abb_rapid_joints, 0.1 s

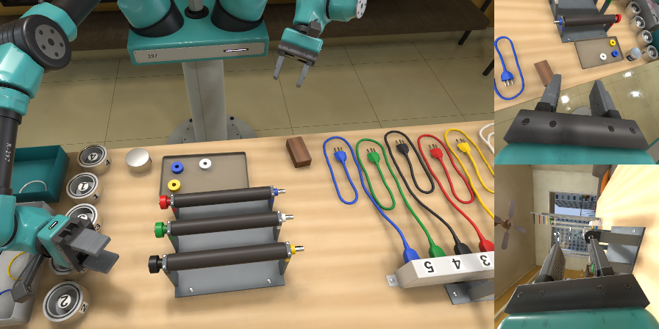R joints 13 74 35 83 74 141, 879 -203 155, 43 89 11, 26 0 -97, 44. L joints 13 21 129 113 21 28, 510 211 203, 64 -43 -63, -46 -88 13, 49. Camera 1096 18 714, -56 9 -83, 14 99 2
T_ROB_R: MoveAbsJ [13.4,74.3,34.7,82.9,74.3,140.9], vmax, fine, tool0;
T_ROB_R: g_MoveTo 43.9;
T_ROB_L: MoveAbsJ [12.8,21.3,128.9,113.3,20.6,27.6], vmax, fine, tool0;
T_ROB_L: g_MoveTo 49.3;

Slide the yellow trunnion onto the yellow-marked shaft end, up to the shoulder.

T_ROB_R: MoveAbsJ [14.7,68.2,43.9,83.2,75.3,137.6], vmax, fine, tool0;
T_ROB_L: MoveAbsJ [5.5,25.9,123.8,105.4,14.5,39.4], vmax, fine, tool0;
